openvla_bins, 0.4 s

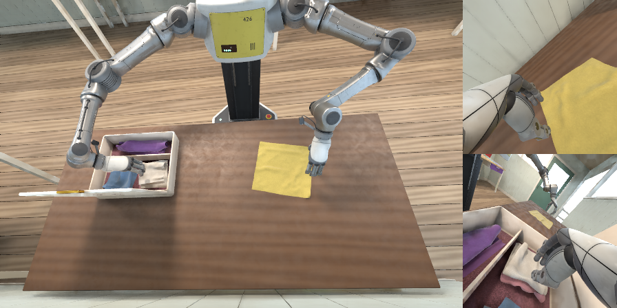R -417 69 1027, 32 41 85, 95 -13 -30, 18, tips 16 33 134, 25 68 135, 6 68 135, -11 69 132. L 331 42 967, 8 44 90, 18 -89 42, 53, tips 13 -16 134, 25 -85 135, 6 -85 135, -11 -86 131. Base. Camera 999, -9 -44 -89

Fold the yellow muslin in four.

140 111 101 132 117 161 73 127 125 128 128 131 128 128 132 128 128 132 128 128 128 128 128 128 128 131 128 128 128 128 128 128 128 128 128 128 128 128 128 128 128
